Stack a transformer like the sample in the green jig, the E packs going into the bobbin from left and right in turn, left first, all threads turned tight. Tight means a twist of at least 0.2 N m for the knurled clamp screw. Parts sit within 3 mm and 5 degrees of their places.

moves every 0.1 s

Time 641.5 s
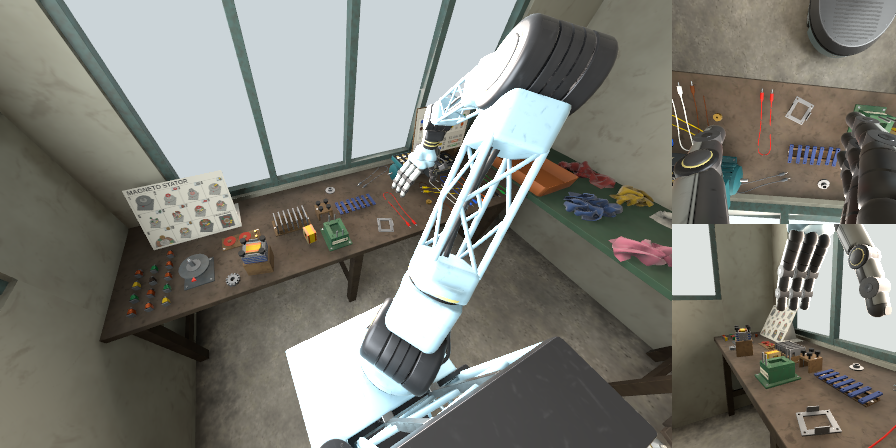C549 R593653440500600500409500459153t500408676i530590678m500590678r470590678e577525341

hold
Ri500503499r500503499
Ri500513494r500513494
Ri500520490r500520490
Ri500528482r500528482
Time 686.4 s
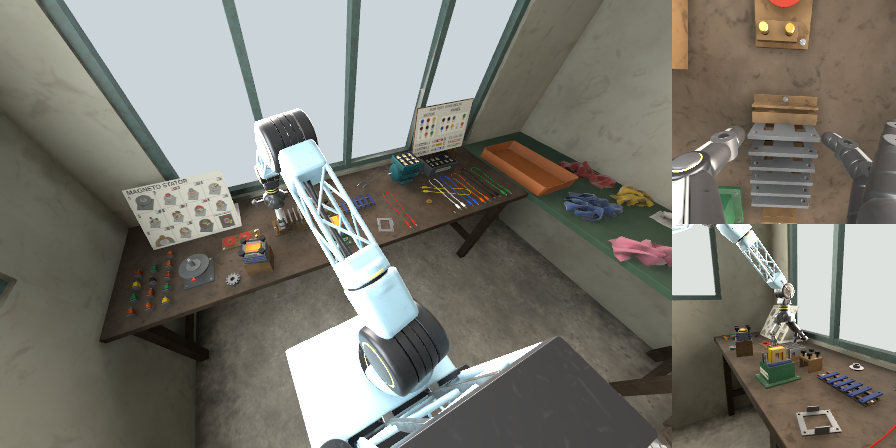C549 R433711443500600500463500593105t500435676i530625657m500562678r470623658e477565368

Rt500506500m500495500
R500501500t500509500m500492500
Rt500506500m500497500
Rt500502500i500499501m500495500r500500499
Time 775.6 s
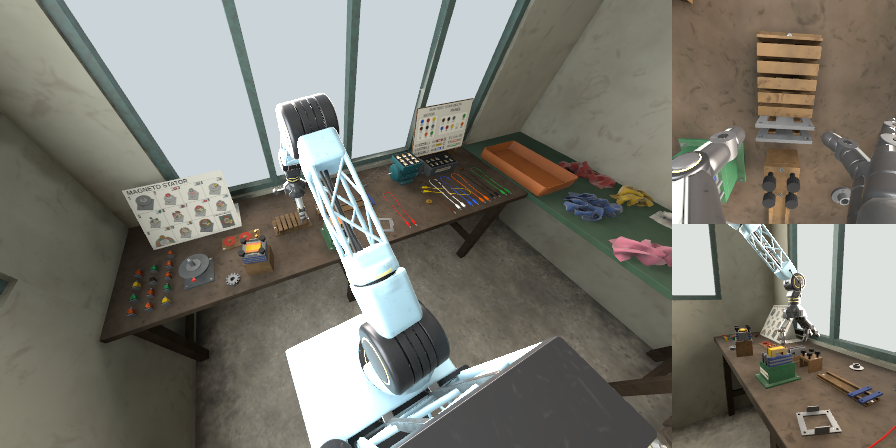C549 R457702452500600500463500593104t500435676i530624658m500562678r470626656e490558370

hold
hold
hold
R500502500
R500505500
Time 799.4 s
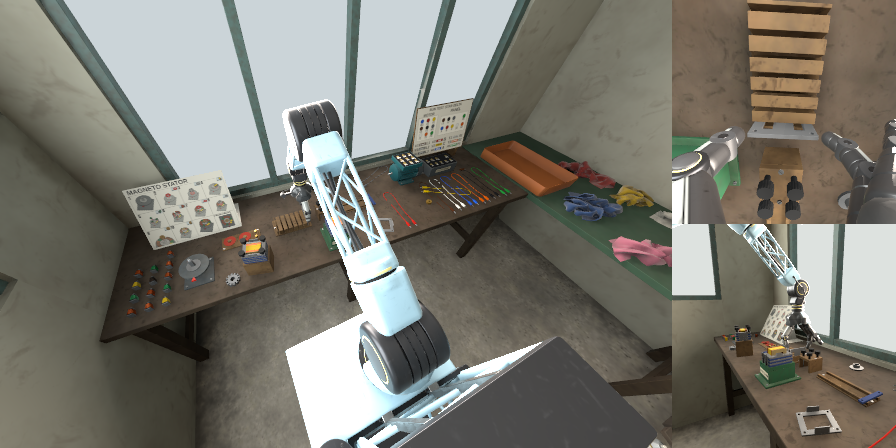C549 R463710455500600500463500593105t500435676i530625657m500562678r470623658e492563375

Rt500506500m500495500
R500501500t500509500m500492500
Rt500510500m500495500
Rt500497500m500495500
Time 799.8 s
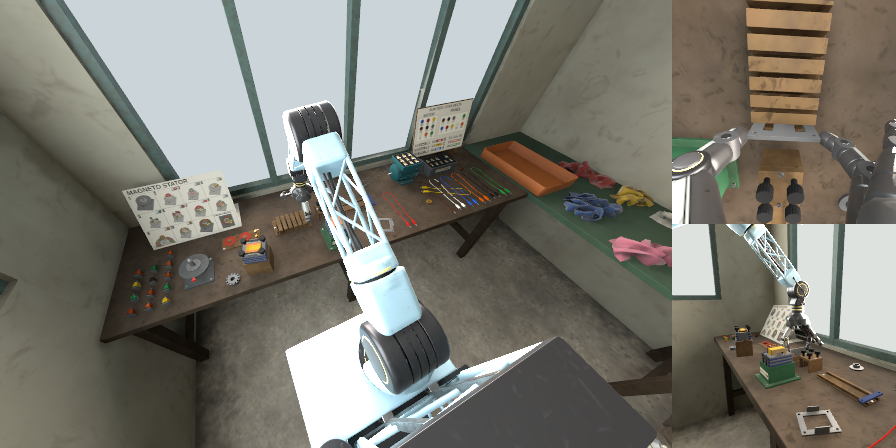C549 R464711455500600500463500593094t500440676i530625657m500557678r470623658e491563375

Rt500498500i500499501m500495500r500501499
Rt500504500i500494505m500486499r500498501
Rt500512500i500493506m500479498r500494505
Rt500514500i500493506m500479498r500492507
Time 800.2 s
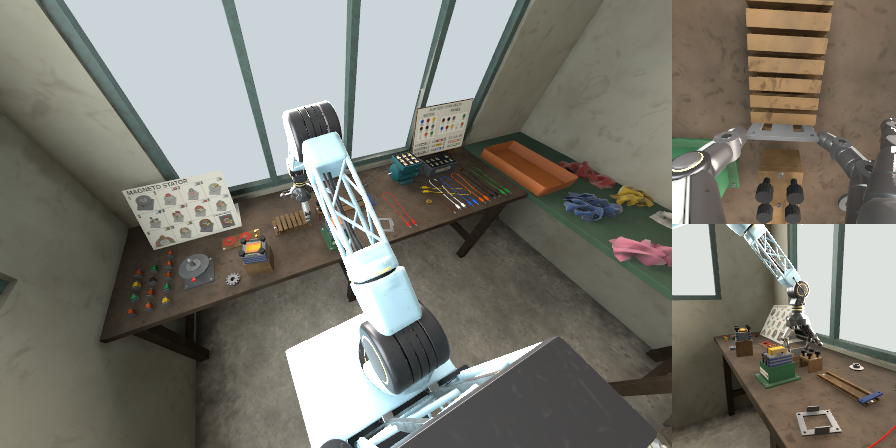C549 R463711455500600500463500593092t500439676i530621660m500553678r470619662e491563375

Rt500517500i500492506m500477498r500493505
R500498499t500517499i500492506r500494504
R500495500i500492506r500495503
R500486500i500492505r500493505
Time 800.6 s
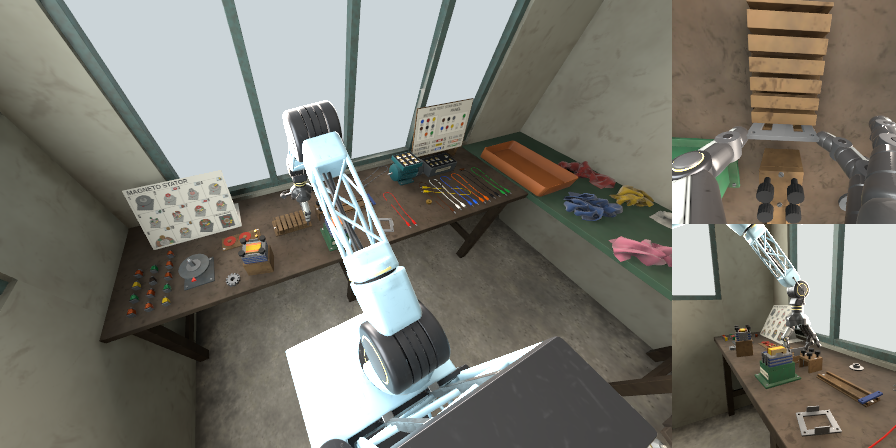C549 R463711455500600500463500593090t500440676i530612667m500554678r470610668e492563375

R501476500i500492505m500476497r500492505
R501465499i500492505r500494504
R503459497i500492505r500499500
R510460491r500499500
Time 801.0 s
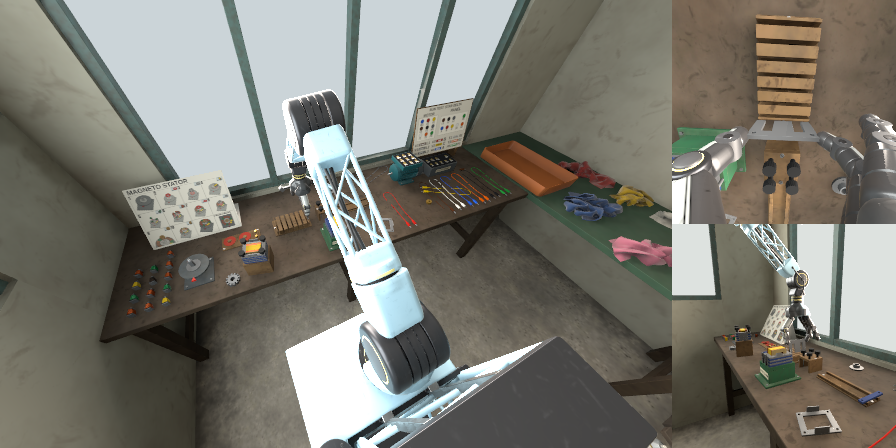C549 R464698455500600500463500593090t500441676i530603673m500554678r470603673e494555370

R518464483e510469479
R527472475i500499500r500496502
R532479468r500496502
R537484464
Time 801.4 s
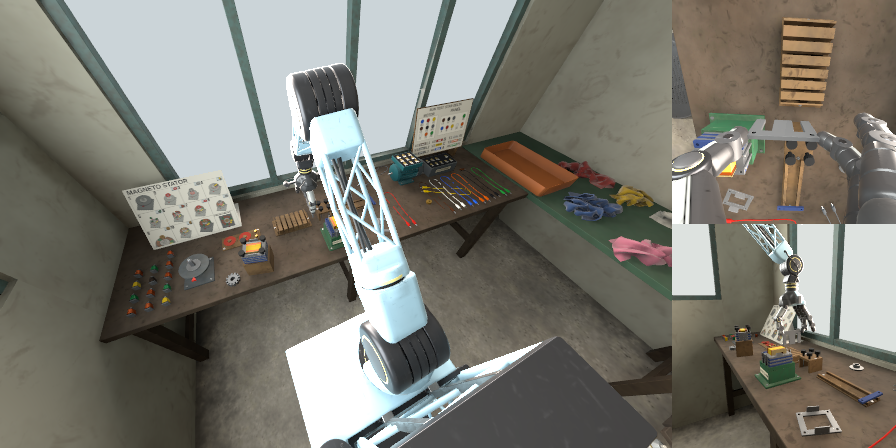C549 R474686445500600501463499593090t500441676i530599675m500554678r470601674e500541360

R538484464i500498501r500496501
R535488465
R532493466i500496501r500497501
R526500470r500497501
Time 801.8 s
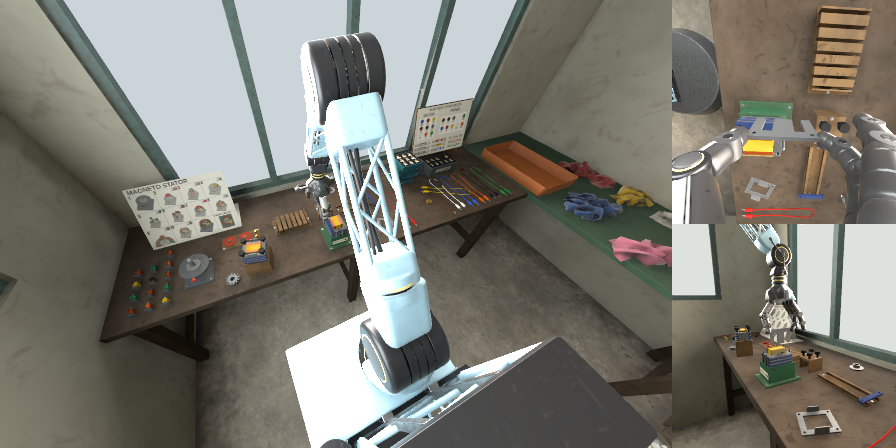C549 R487681432499600501463499593090t500441676i530598675m500554678r470597675e508529351

R521504475
R513506482
R507505489
R503502495
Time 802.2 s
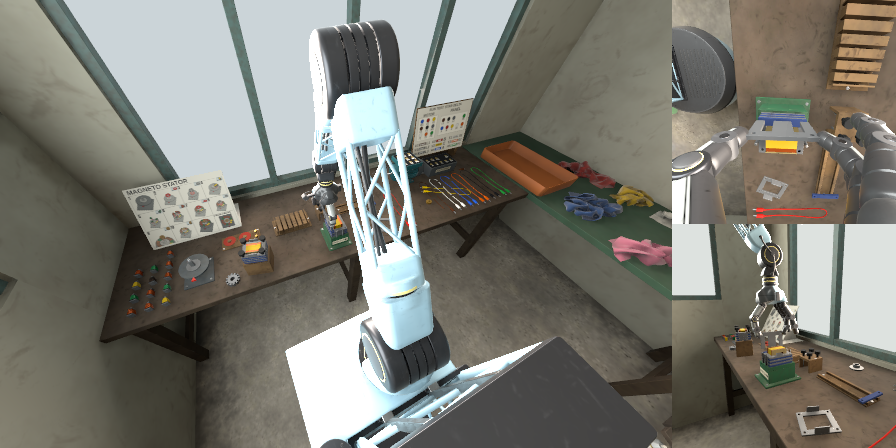C549 R495683422500600500463500593090t500441676i530595676m500554678r470594676e511526348

hold
hold
hold
hold
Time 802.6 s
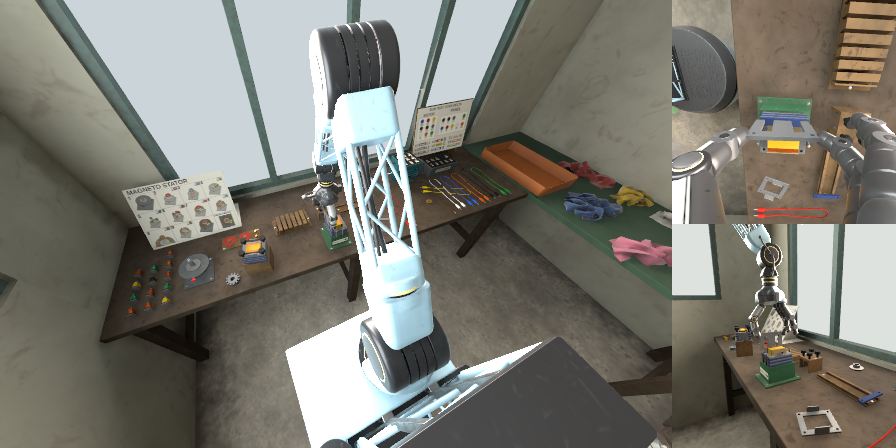C549 R496683422500600500463500593090t500441676i530595676m500554678r470594676e511526348

hold
R502502502
R503504503
R503506503
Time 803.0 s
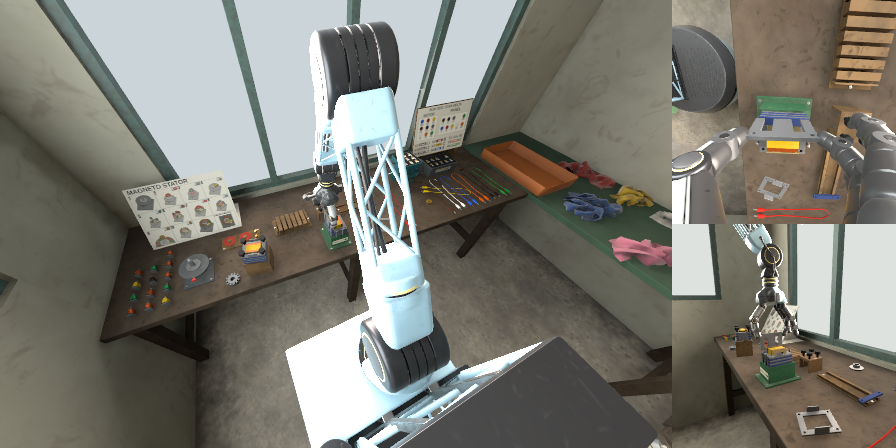C549 R496684422500600500463500593090t500441676i530595676m500554678r470594676e511527349

R502506502
R500505500
R497503499
R494502497
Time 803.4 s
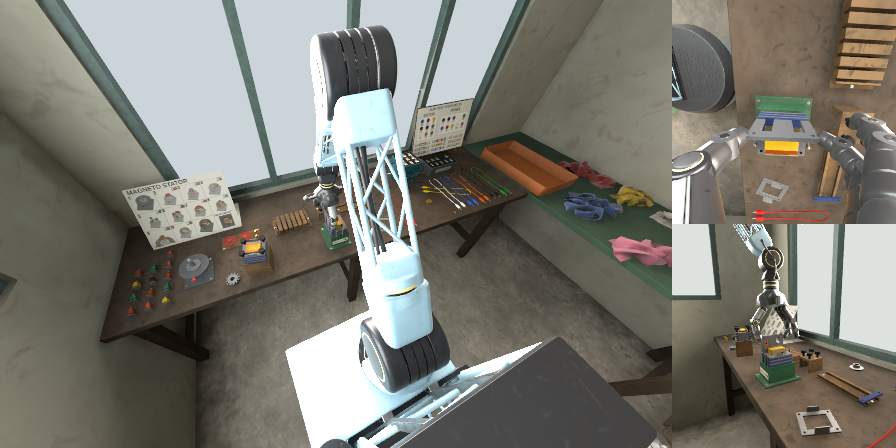C549 R496686423500600500463500593090t500440676i530595676m500554678r470594676e511528350

R492503497
R490504496
R488506495
R487508495
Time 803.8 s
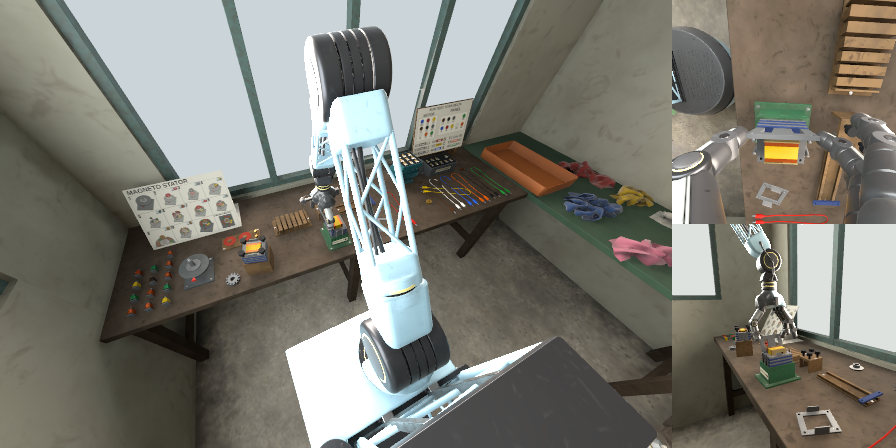C549 R492688421500600500463500593090t500440676i530595676m500553678r470594676e509528350

R487511495
R488513495
R489513495
R492514496
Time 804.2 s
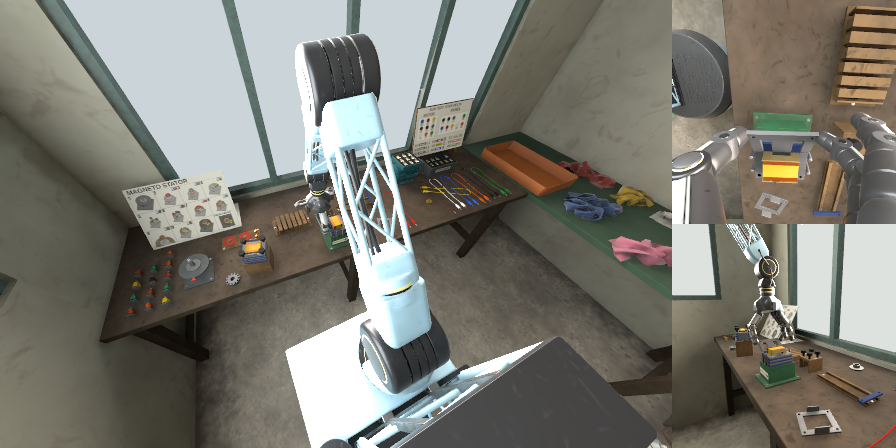C549 R487693419500600500463500593090t500440676i530595676m500553678r470594676e505531352

R494514497
R496512498
R497509499
R499505500
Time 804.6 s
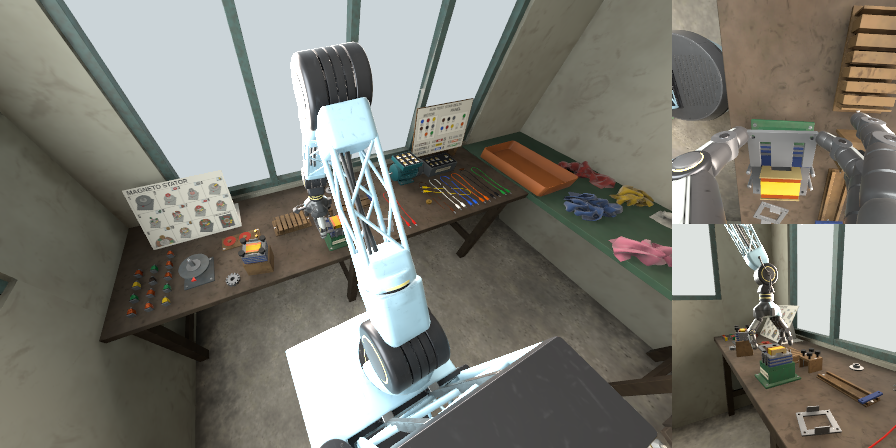C549 R485698418500600500463500593090t500440676i530595676m500553678r470594676e503534354

R500501500
hold
hold
hold
hold
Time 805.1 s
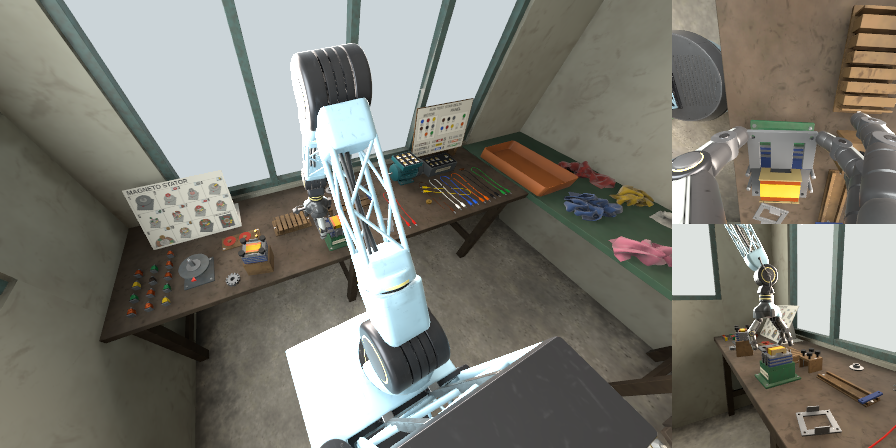C549 R485698418500600500463500593090t500440676i530595676m500553678r470594676e503534354

hold
R500500500
R501501500500501500500
R502501501501501501500
R504501501501501501500
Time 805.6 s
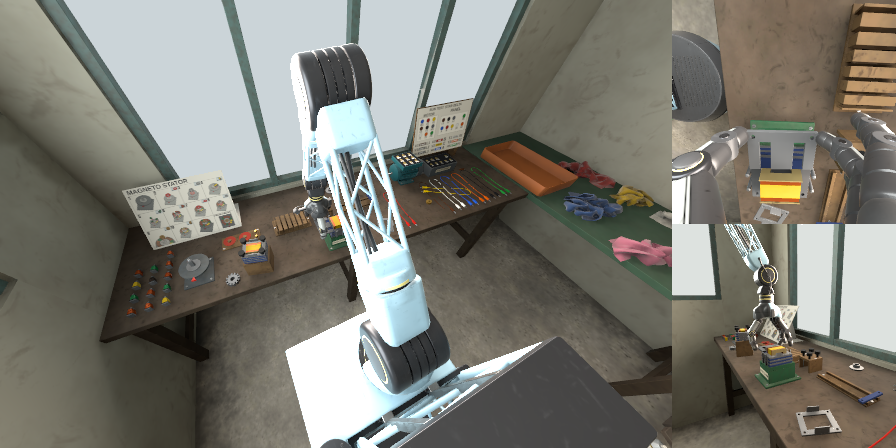C549 R485699418500600501464499593090t500440676i530595676m500553678r470594676e503534355

R507500502
R509500503
R511499505
R513499505
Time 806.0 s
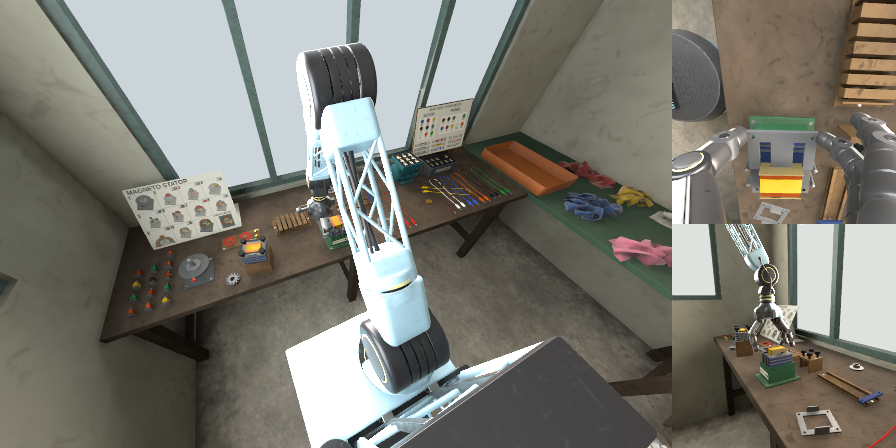C549 R488699420499600501465498594090t500440676i530595676m500553678r470594676e505534356

R515499505
R515500505
R514500505
R512500505
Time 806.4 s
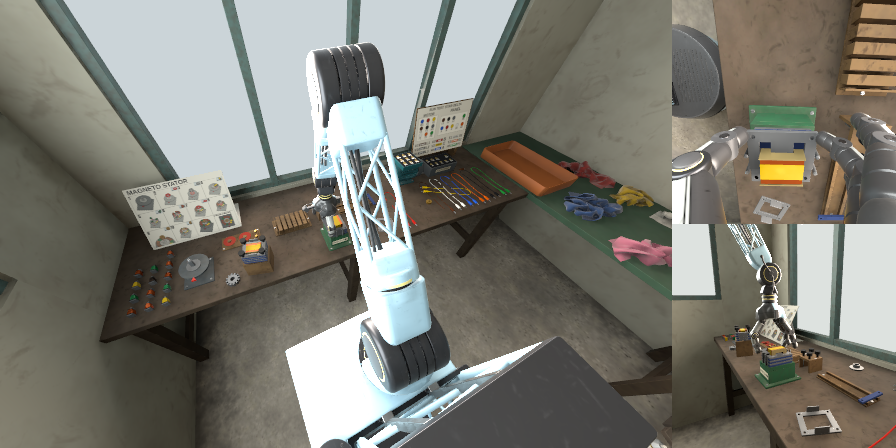C549 R494699422499600501465498593090t500440676i530595676m500553678r470594676e509534357

R509499504
R505499502
hold
R501500500
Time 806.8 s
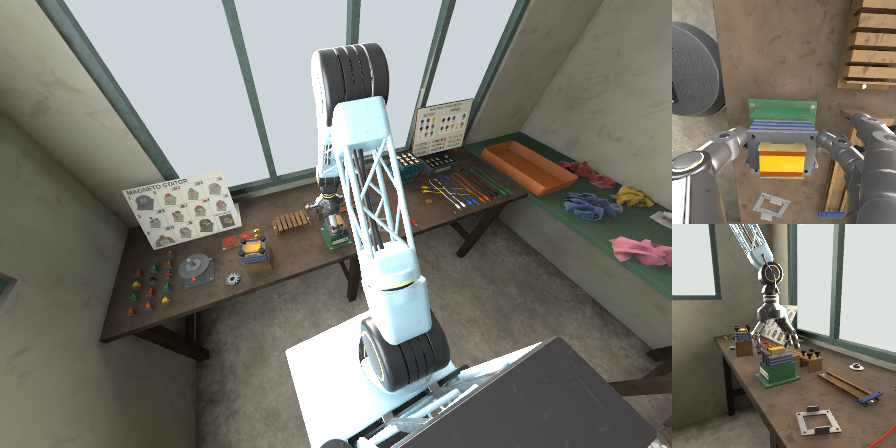C549 R497699423499600501465498593090t500440676i530595676m500553678r470594676e511534358

hold
hold
hold
R501501500t500512500m500482499
Rt500504500m500494500
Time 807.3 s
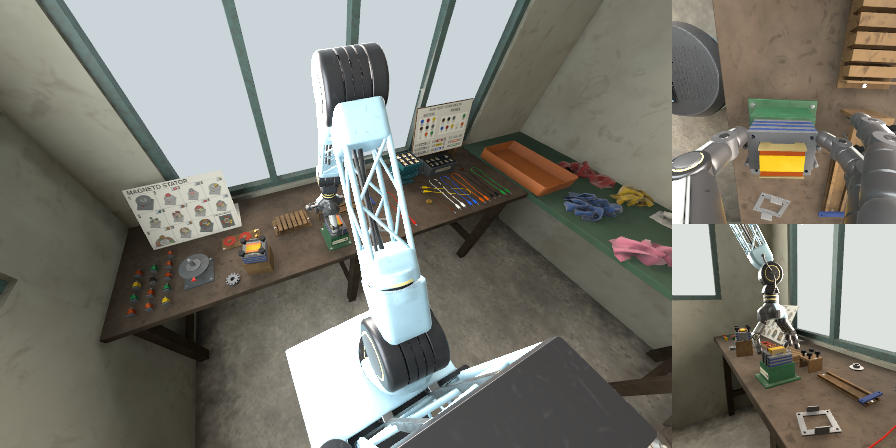C549 R497699423499600501465498594090t500440676i530595676m500554678r470594676e511534358

Rt500499500m500501500
hold
Rt500499500
Rt500499500m500501500
Rt500496501i500502499m500503500r500502499
Rt500488501i500511495m500509500r500511495
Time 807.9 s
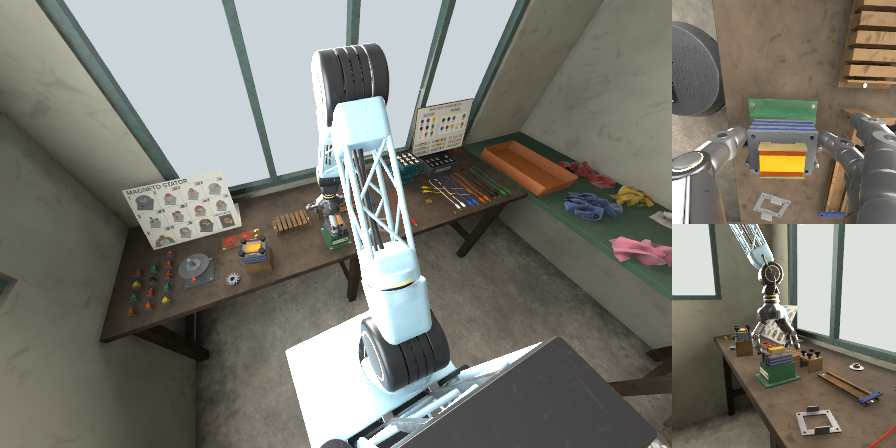C549 R497699423499600501465499594096t500437676i530595676m500557678r470594676e511534358

Rt500486500i500516491m500512500r500517491
R500497500i500521488m500511500r500521488
R500493501i500518488r500519488
R501487504i500513491r500513490
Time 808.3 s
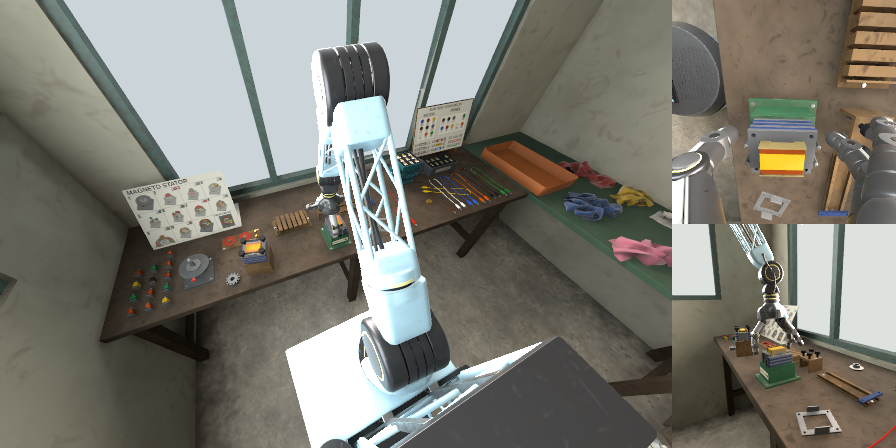C549 R497698423499600501465499594121t500425676i530617663m500569678r470616664e511534357

R503483510i500507494m500498500r500508493
R507485522t500503500m500495500r500504496
R512492534t500507500i500503497
R516500545t500507500m500495500
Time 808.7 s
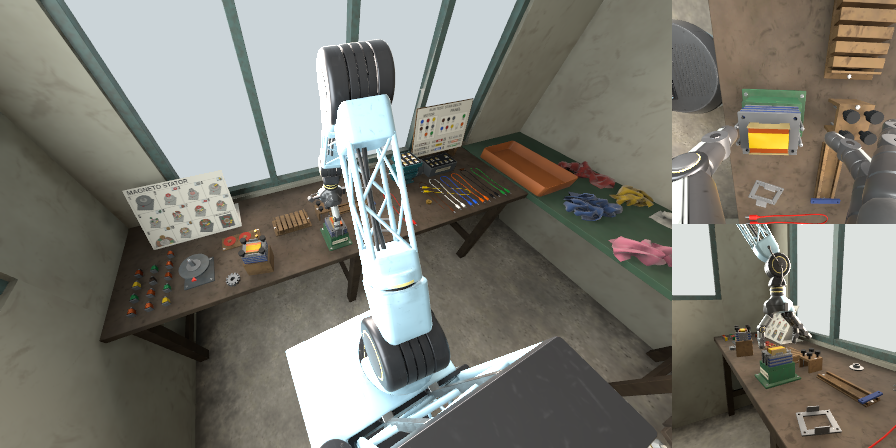C549 R500692432499600501465499594117t500426676i530624658m500565678r470620661e513534358

R517504551500499500500
R518506552500499499500t500503500
R518506555t500509502i500499501m500496501r500504496
R520509550500499500500t500510501i500495504m500489500r500501499
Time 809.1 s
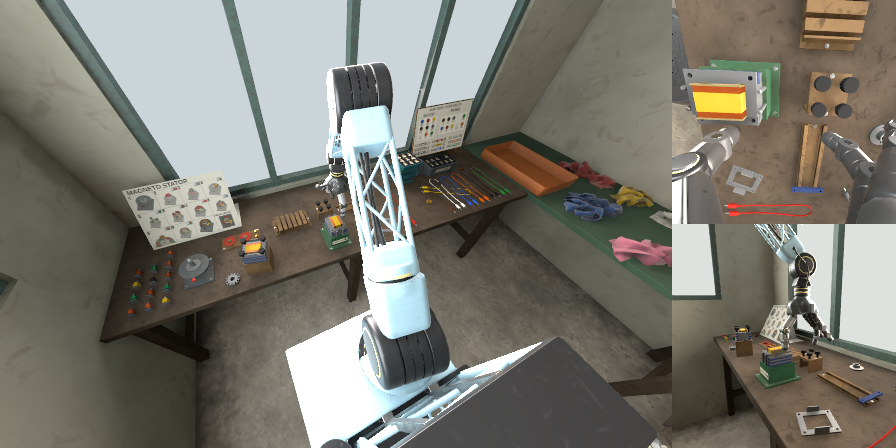C549 R508694453500600500464500593111t500428676i530625657m500562678r470620661e517545370

R525507547t500513501i500493506m500481500r500498502
R533509541t500500499i500501499m500503500r500505495
R539512535t500500499m500509500
R543512530t500502500m500509500
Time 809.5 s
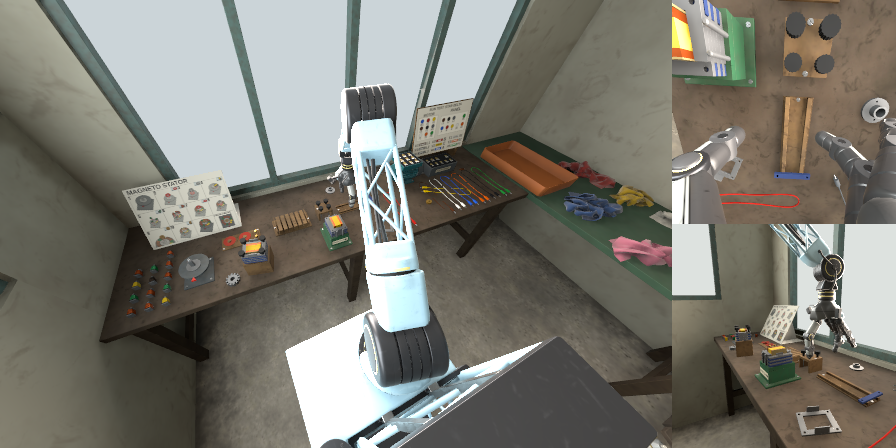C549 R521698471500600499463501593101t500433676i530622659m500557679r470621660e524557380

R545511527t500502500m500505499
R546512527
R547513527
R546514527
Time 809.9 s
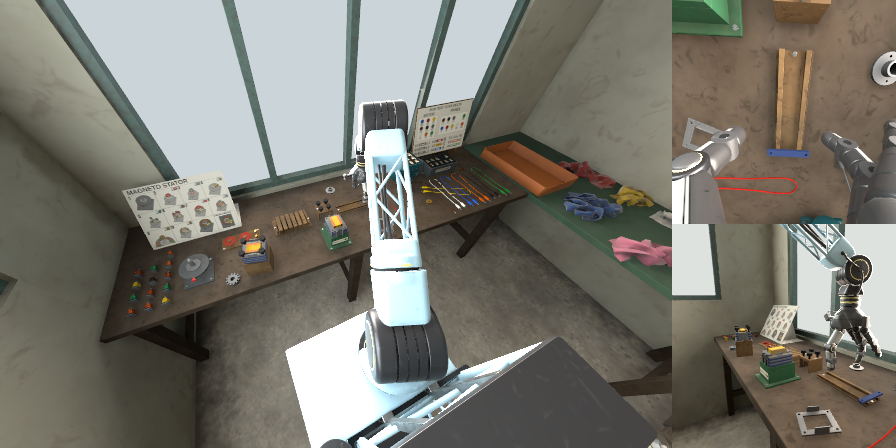C549 R540703482500600499463501593103t500436676i530624657m500562678r470624657e535567388

R543516525m500501500
R535519520
R526522514
R515519508
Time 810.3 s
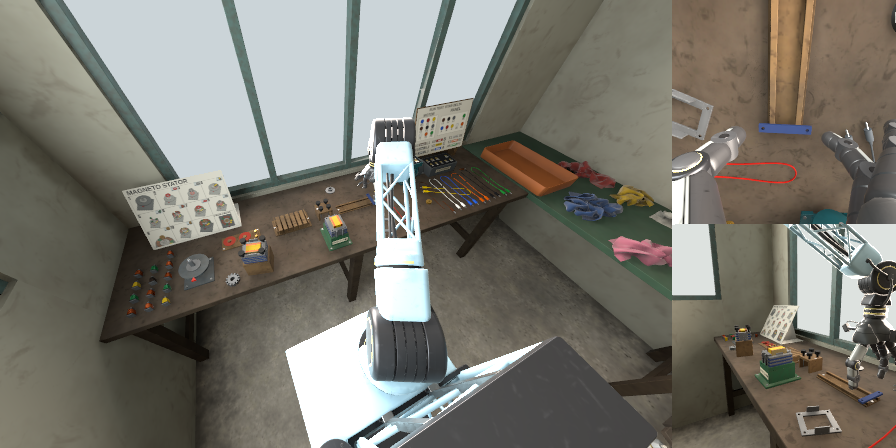C549 R555711491499600499463501593103t500436676i530624657m500562678r470624657e544580393

R507514503
R502507501
hold
hold
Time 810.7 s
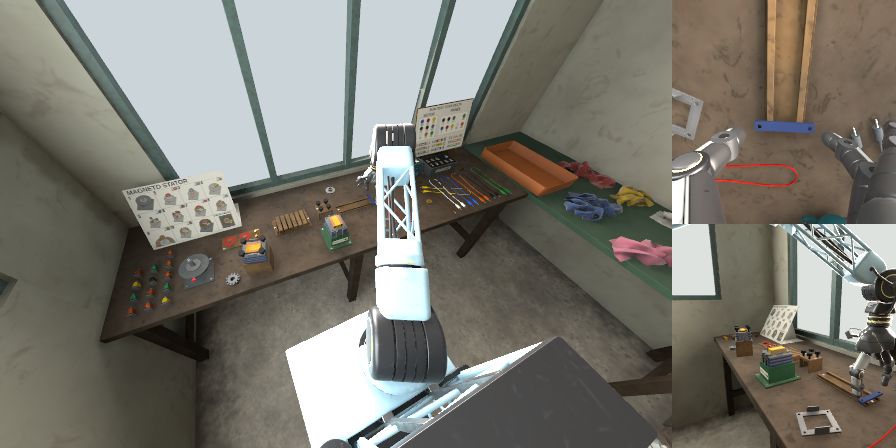C549 R558715492500600500463500593103t500436676i530624657m500562678r470624657e546584395

hold
hold
R500503500
R500507500
R500513501
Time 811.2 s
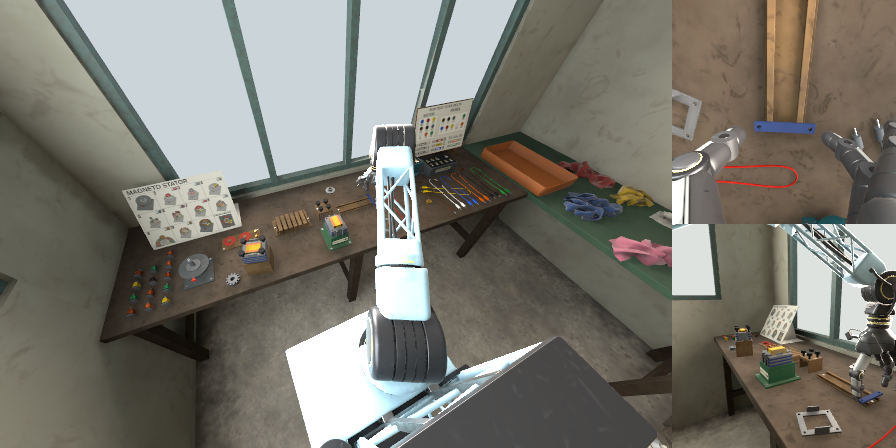C549 R558716492500600500463500593103t500436676i530624657m500562678r470624657e546584395

R499516502
R499515501
R500510500t500502500m500498500
R500504500t500505500m500495500
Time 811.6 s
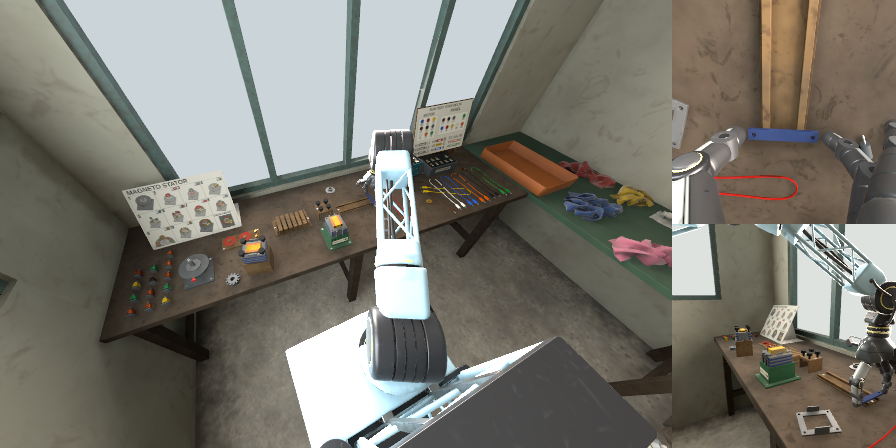C549 R557722492500600500463500593103t500436676i530624657m500562678r470624657e546589396

hold
Rm500495500
R500500500m500495500
Rt500502500m500495500
Rt500500501r500499501
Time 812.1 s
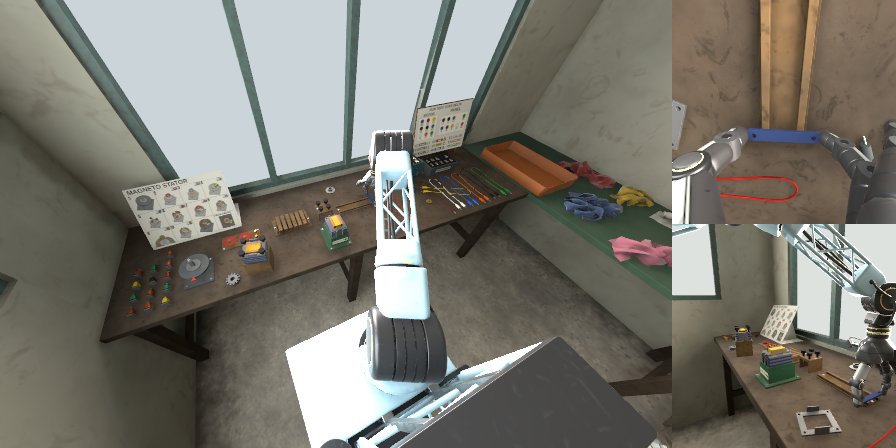C549 R557722492500600500463500593094t500440676i530624657m500557678r470624657e546589396

Rt500504500i500495504m500491500r500497503
Rt500509500i500493506m500485499r500494505
Ri500492506r500492506
R500497500t500512500i500492506m500484499r500492506
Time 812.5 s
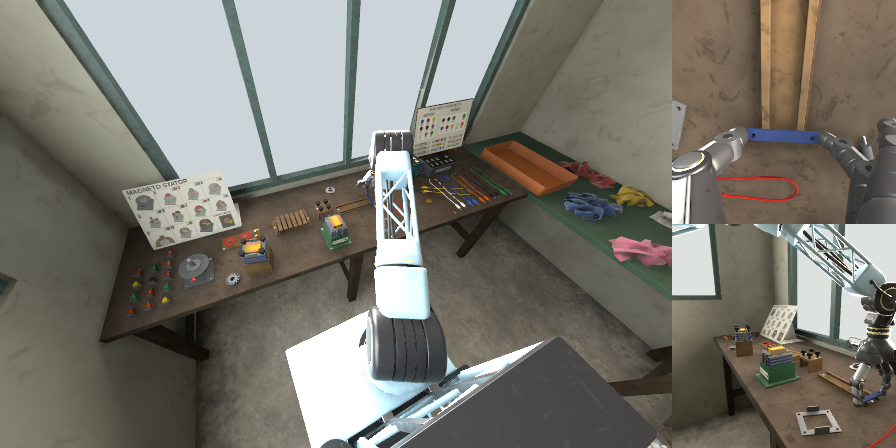C549 R557722492500600500463500593091t500440676i530618662m500554678r470619661e546589396

R500494500i500492506m500484499r500492506
R498486499i500492505r500492505
R494480496i500492505r500492505e492483495
R485475491i500492505r500492505
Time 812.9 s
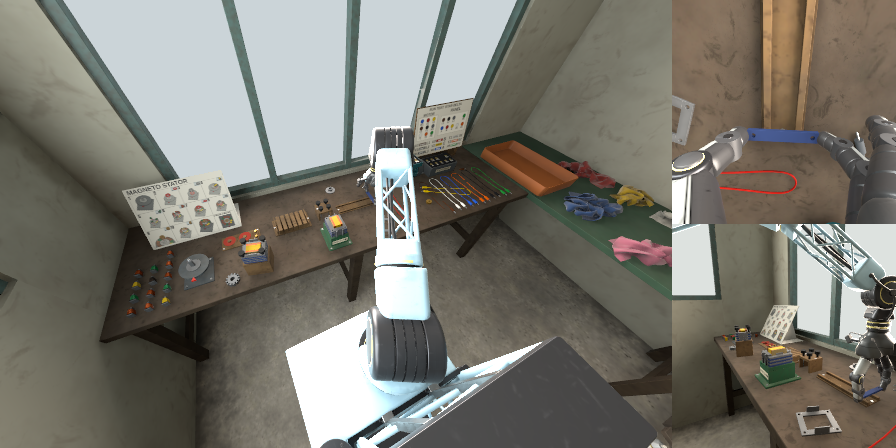C549 R556718492500600500463500593091t500440676i530609669m500554678r470610668e544585395

R475474486i500492505r500493504
R467477480i500492505r500493504
R460480477i500491504r500493504
R457483476
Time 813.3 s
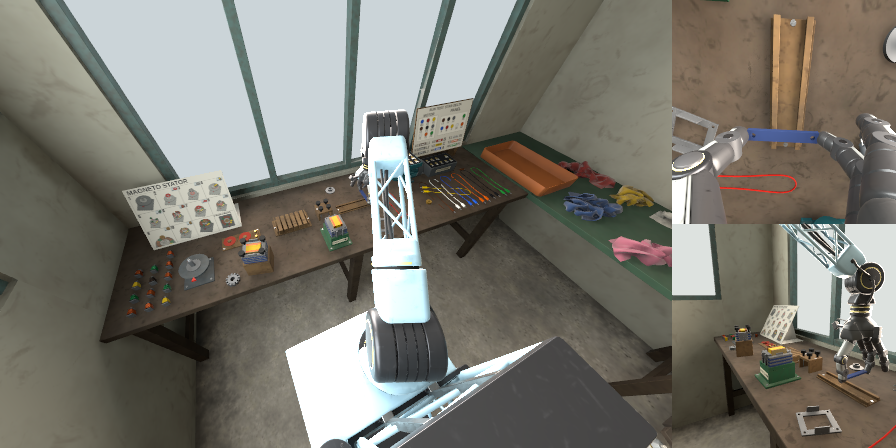C549 R543708484500600501463499593091t500440676i530599674m500554678r470602672e536571390

R457483476i500495502r500495503
R458483475r500495503
R458482475
R459483473
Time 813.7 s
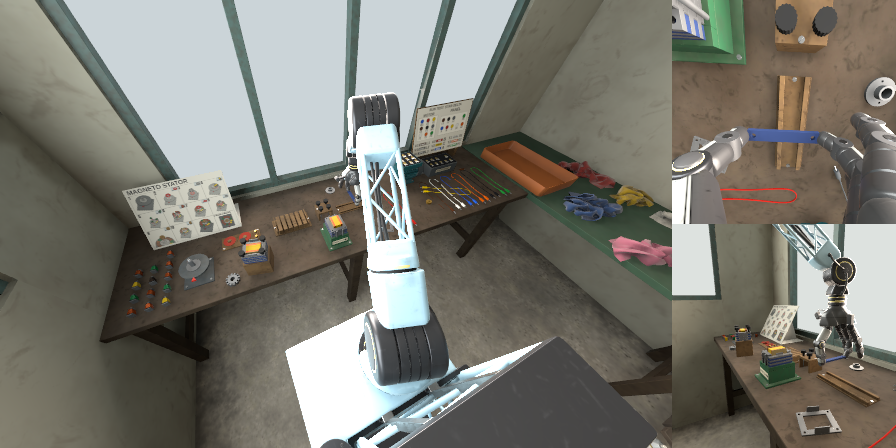C549 R528702475500600501463499593091t500441676i530595676m500555678r470597675e526560383

R462484471
R471486466
R481488461
R492489455
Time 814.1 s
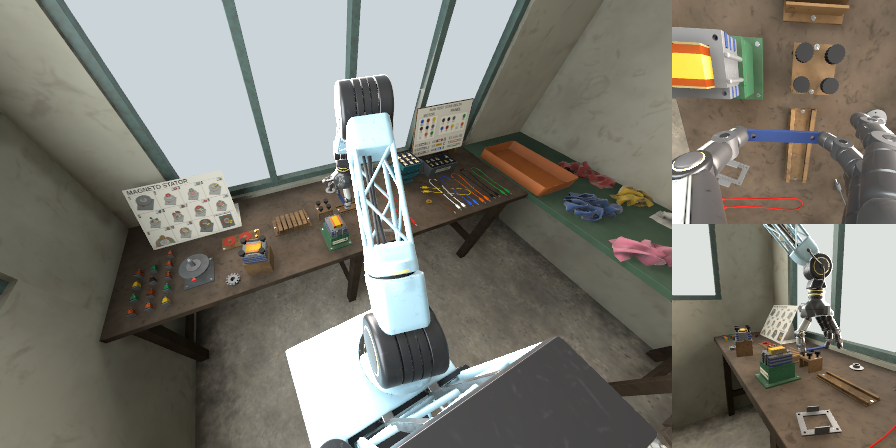C549 R513695460500600501463499593091t500441676i530595676m500555678r470595676e519548374

R498490450
R501493448
R502496450
R503502458
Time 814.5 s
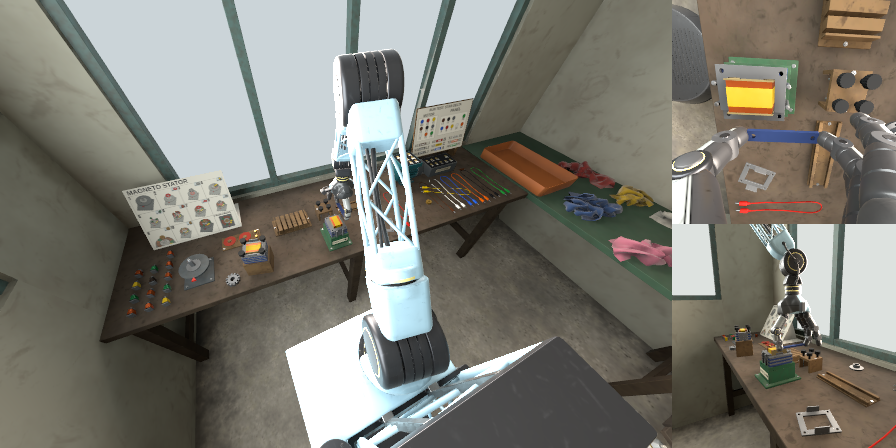C549 R512692439500600501463499593091t500441676i530595676m500555678r470595676e519536362

R504506467
R504508479
R502506489
R501503496
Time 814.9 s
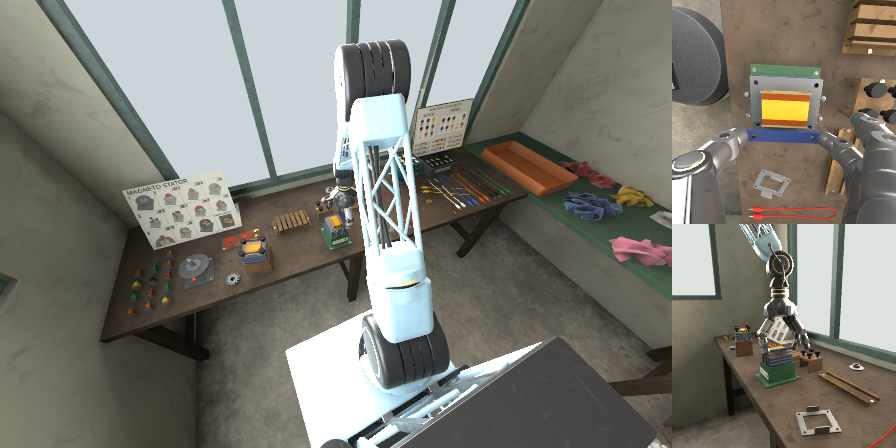C549 R514695429500600500463500593091t500441676i530595676m500555678r470595676e520533359

hold
R500500500
hold
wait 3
R499502501500501500500
